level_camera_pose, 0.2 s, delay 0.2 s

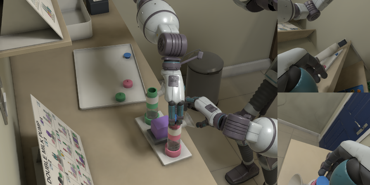R 116 1016 1102, 1 100 0, -9 0 -100, 31, tips 21 32 153, 34 82 155, 9 83 154. L 209 1172 1274, -36 81 45, 52 58 -63, 62, tips 22 -16 153, 34 -99 155, 9 -99 155. Base. Camera 1213, -1 64 77, 100 1 0
R529754526501600500491500400031t500500500i500500500m500500500 L552793568464581545552558437062t500500500i500500500m500500500 B500500500

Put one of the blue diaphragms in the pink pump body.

R529757526501600500491500400016t500505499i499497499m500497499 Lt500501500
